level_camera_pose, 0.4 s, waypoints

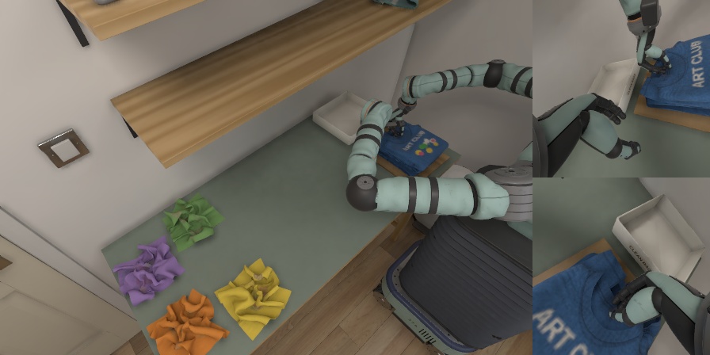R 466 870 883, 33 85 -42, -61 53 59, 5, tips 12 30 105, 18 48 106, 3 48 105. L 313 798 782, 11 98 -14, 5 -15 -99, 42, tips 13 -12 105, 18 -67 106, 3 -67 105. Base. Camera 1720, -5 78 62, 100 7 0
R617718471533585458439553559005t500500500i500500500m500500500 L578700445511598486505485401042t500500500i500500500m500500500 B500500500

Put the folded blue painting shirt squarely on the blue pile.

R614718474533585458439553559006t500500499 Lm500499500
